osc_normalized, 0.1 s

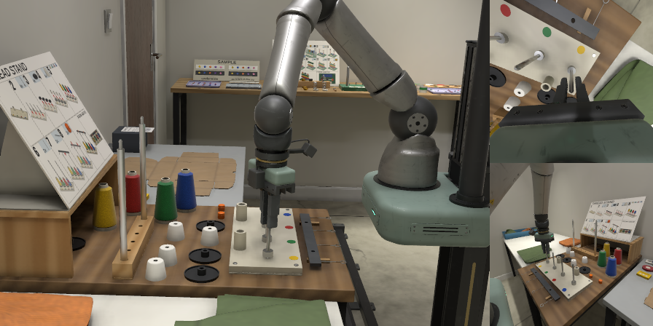R 396 291 902, 1 0 -100, -51 86 0, 15. Camera 442 1478 1353, 1 -96 -27, -100 -1 2

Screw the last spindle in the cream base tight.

[0.000, 0.003, -0.002, 0.000, 0.000, 0.068, 1.00]
